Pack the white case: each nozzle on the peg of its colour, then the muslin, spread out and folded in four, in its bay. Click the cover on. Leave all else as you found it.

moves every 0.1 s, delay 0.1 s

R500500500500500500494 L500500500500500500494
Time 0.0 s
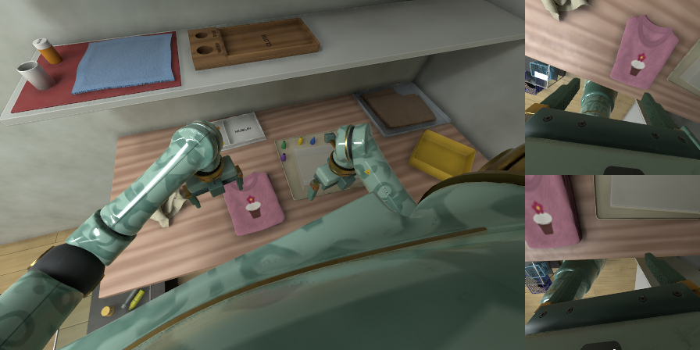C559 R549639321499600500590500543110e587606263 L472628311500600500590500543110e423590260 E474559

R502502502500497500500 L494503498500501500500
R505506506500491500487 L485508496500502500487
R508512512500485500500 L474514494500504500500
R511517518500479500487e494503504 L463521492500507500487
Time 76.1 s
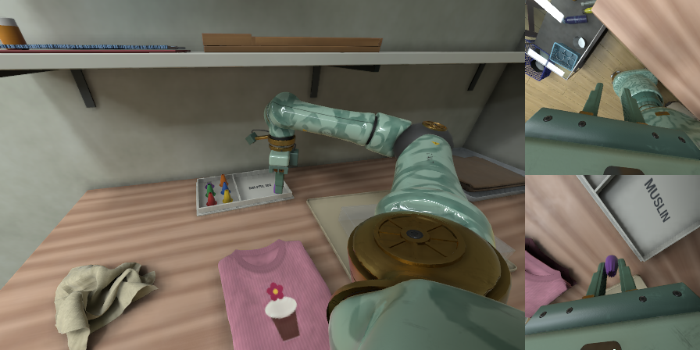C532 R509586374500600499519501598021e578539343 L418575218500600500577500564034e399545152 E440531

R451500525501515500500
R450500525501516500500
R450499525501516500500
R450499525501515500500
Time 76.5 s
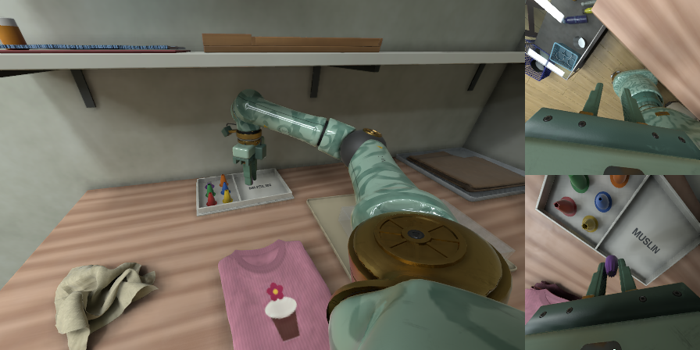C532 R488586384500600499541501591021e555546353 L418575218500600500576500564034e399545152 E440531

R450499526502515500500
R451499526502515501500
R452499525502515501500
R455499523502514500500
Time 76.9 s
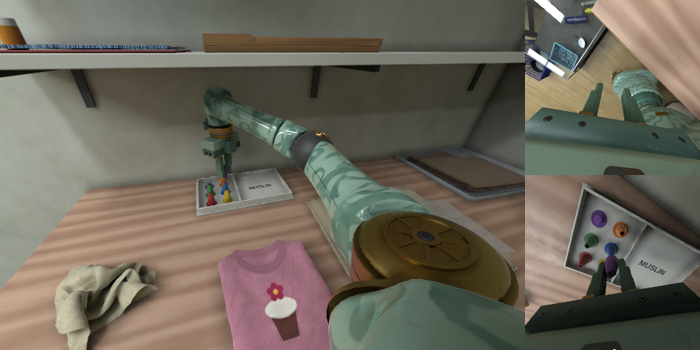C532 R467586395500600498560501580021e528548356 L418575218500600500577500564034e400545152 E440531

R464499518502511500500
R475498513502507500500
R489498508502504500500
R497498503
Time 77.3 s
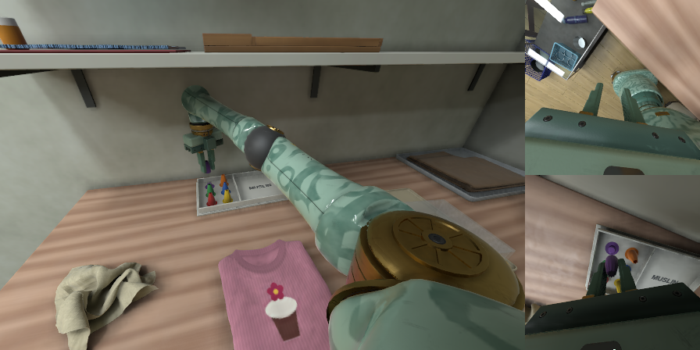C532 R453586401500600499570501571021e503543349 L418575218500600500577500564034e400545152 E440531

hold
hold
R502506500
R502514499
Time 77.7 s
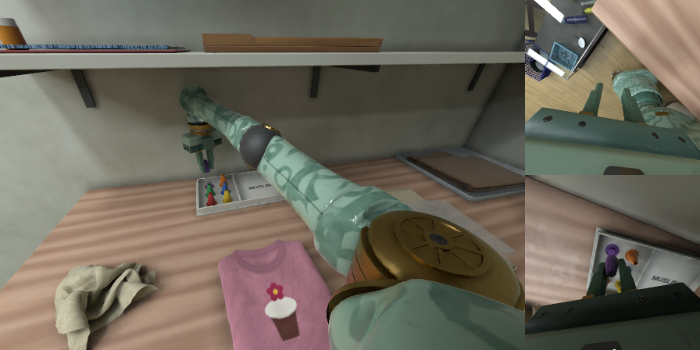C532 R452586402500600500571500571021e500542348 L418575218500600500577500564034e399545152 E440531

R502522499
R502526499
R501522499
R501517499
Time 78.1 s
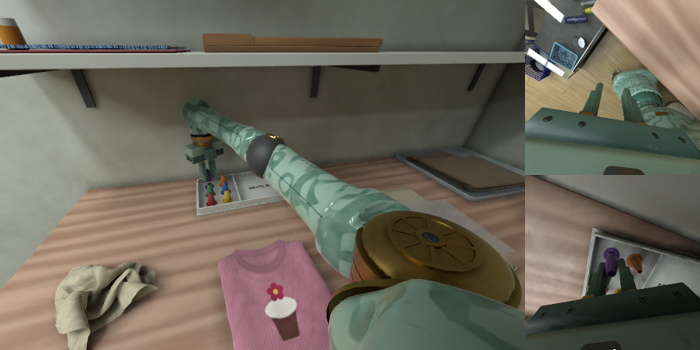C532 R453596401500600500571500571021e503547349 L418575218500600500576500564034e400545152 E440531

R500513499
R500511500
R500505500
R501501500
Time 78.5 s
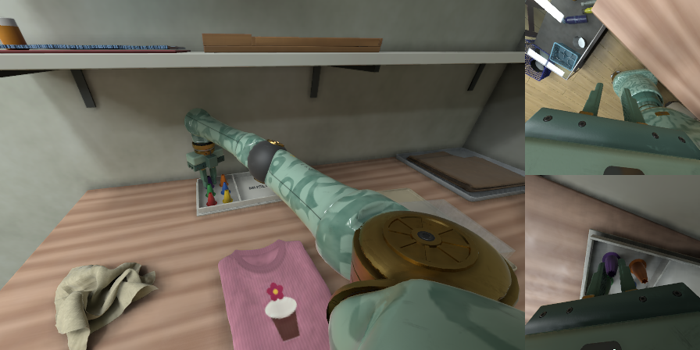C532 R453601401500600500571500571021e504551349 L418575218500600500576500564034e399545152 E440531

hold
hold
R500499500500500500510
R500499500500500500509
hold
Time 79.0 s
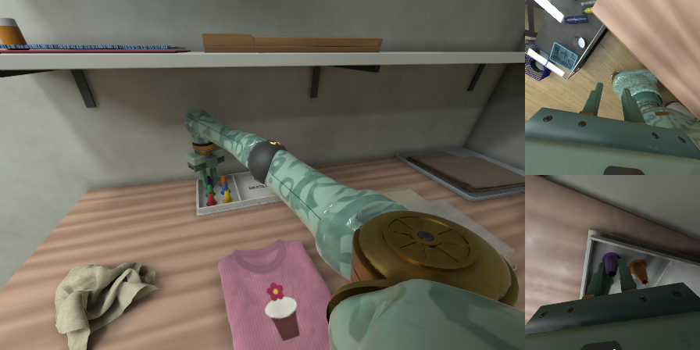C532 R453601401500600500571500571031e504551349 L418575218500600500576500564034e399545152 E440531

hold
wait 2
R501490499
R501478499
R500464496500499500500e503482502
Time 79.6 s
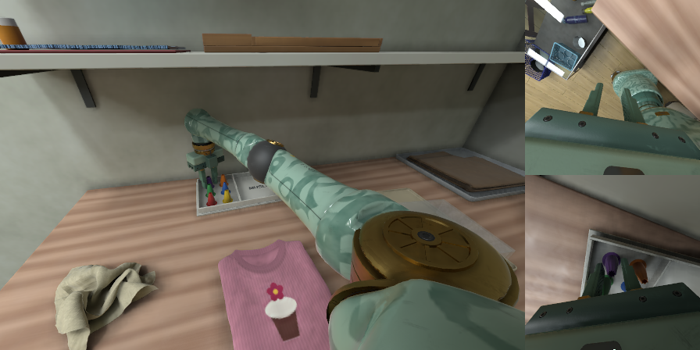C532 R453600401500600500571500571030e504550349 L418575218500600500577500564034e400545152 E440531

R499457490500498500500
R498464475500494500500
R496477459500490500500
R496488450500488500500
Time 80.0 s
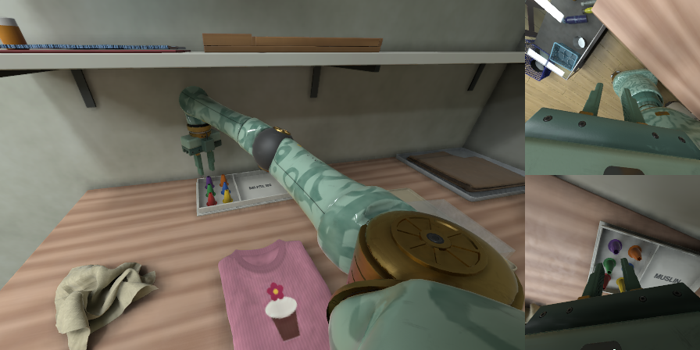C532 R452585396500600500568500574030e508544352 L418575218500600500577500564034e400545152 E440531

R496494447499487500500
R496497445498484499500
R496497445499481499500
R495496445499476500500
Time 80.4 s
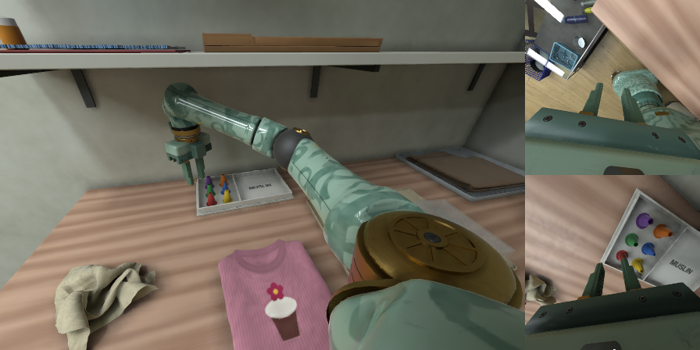C532 R451581374500600501552499586030e518546354 L418575218500600500576500564034e399545152 E440531

R495496447499473500500
R495497447498470500500
R495498446498469500500
R495498446499469500500
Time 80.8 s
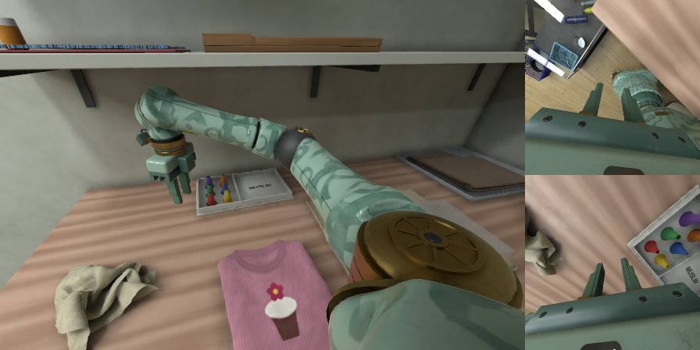C532 R449579352500600501516499599030e519546354 L418575218500600500576500564034e399545152 E440531

R495497446499469500503
R495497447499469499500
R495497447499469499500
R495497447499468500500
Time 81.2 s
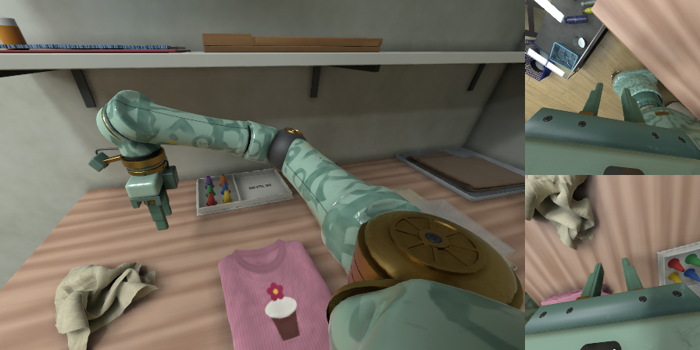C532 R447578330500600500471500596033e512545353 L418575218500600500577500564034e399545152 E440531

R495497448499469500500e474495490
R495497449499470500500
R495497452500473500500
R497498463500479500500e479494489
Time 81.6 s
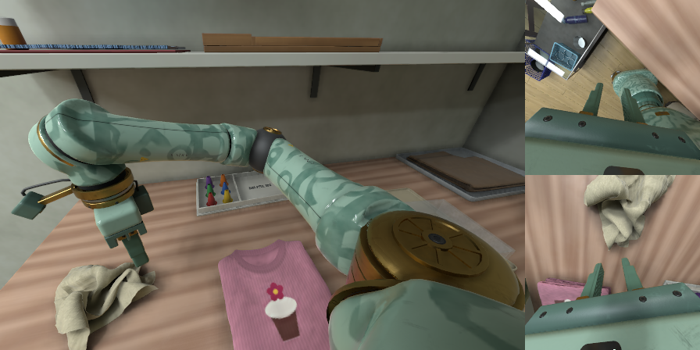C532 R445578307500600500432500573033e501544348 L418575218500600500577500564034e399545152 E440531

R498498474499485500500e486494492
R499499487499492500500
R500499496
hold
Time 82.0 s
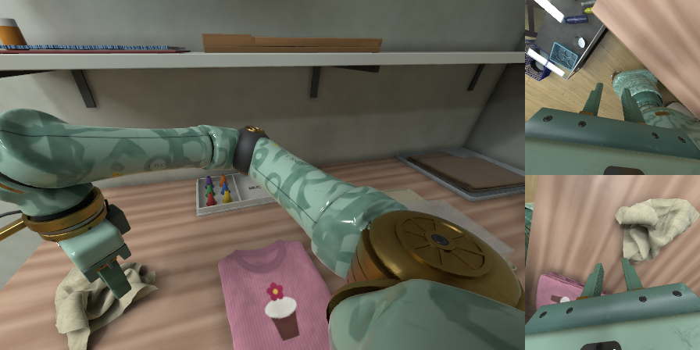C532 R444577296501600500416500555033e494542345 L418575218500600500577500564034e399545152 E440531

hold
B500502497
B502507487
B504514473
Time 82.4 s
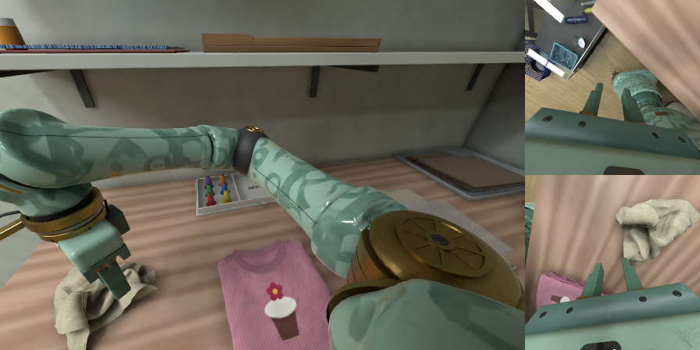C532 R444577296500600500416500555033e493542345 L418575218500600500576500564034e400545152 E440531

B507521459
B509527447
B510532438
B511536431
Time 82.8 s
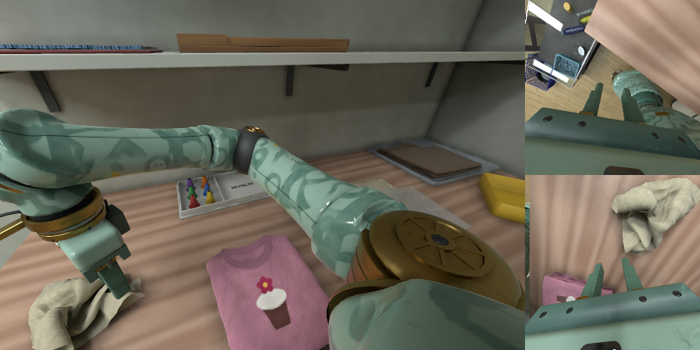C532 R444577296500600500416500555033e492542345 L418575218500600500576500564034e402545150 E440531

B513539425
B514539424
B513537427
B512535432
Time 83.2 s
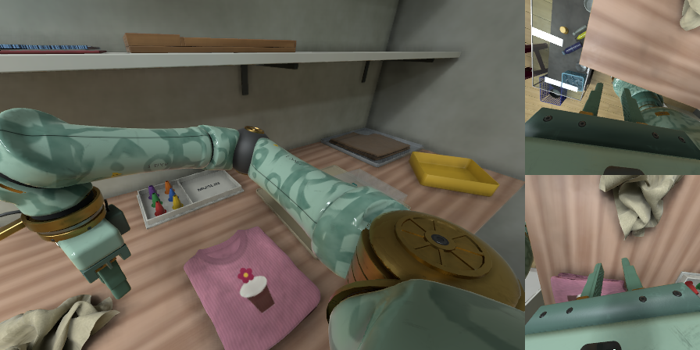C531 R444577296500600500416500555033e492542345 L418575218500600500576500564034e403545150 E440531

B510532438
B508527449
B506520461
B504513475
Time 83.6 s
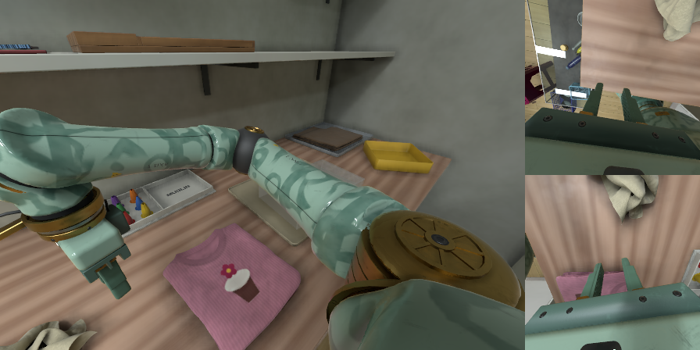C531 R444577296500600500416500555033e493542345 L418575218500600500577500564034e401545151 E440531

B502506488
hold
hold
hold
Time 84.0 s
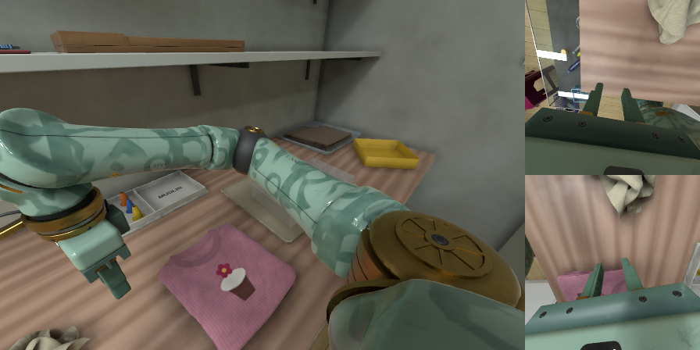C532 R444577296500600500416500555033e494542345 L418575218500600500577500564034e399545152 E440531

hold
E501501
E514504
E539511
E572520
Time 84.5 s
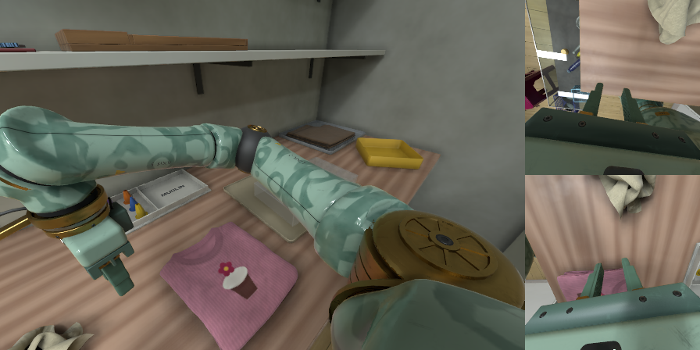C532 R446577297500600500418500557033e497542345 L418575220500600500578500562034e397544155 E442532

E604529
E630536
E645541
E649542
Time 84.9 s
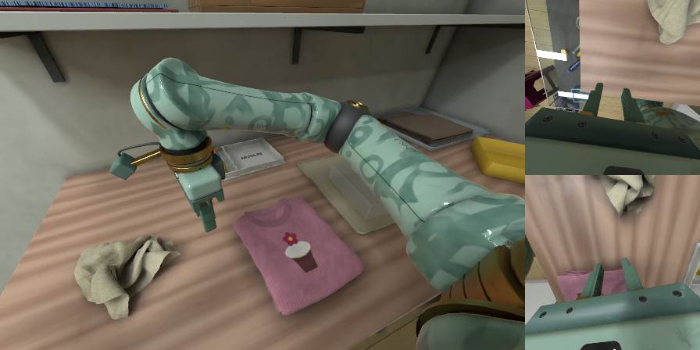C539 R481574315500600500450500587033e547539336 L423572257500600500597500523034e376542207 E467539

E640540
E620534
E590525
E554515
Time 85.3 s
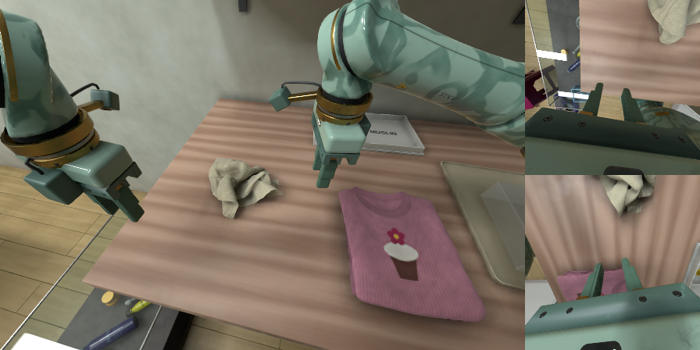C548 R531571314500600500506500600033e599536295 L451569297500600500594500466034e385539281 E500548

hold
hold
hold
hold
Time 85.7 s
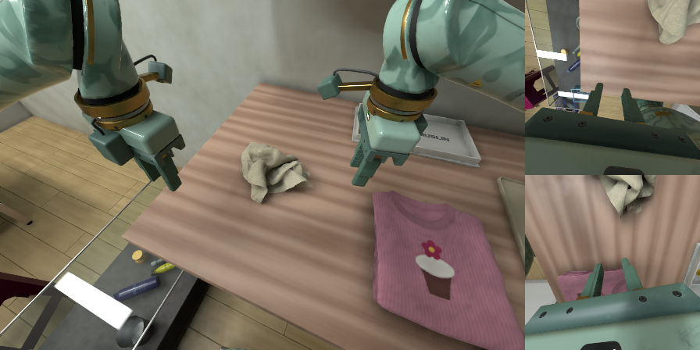C551 R542570310500600500519500598033e606535282 L460568304500600500588500453034e392538297 E508550

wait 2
R499500501500498500500 L502500504500506500500
R497501503500496500500 L505501509500512500500e506499504
R496502506500493500500 L509502514500520500500e507495505
R495502507500491500500 L512503518500526500500e510494507
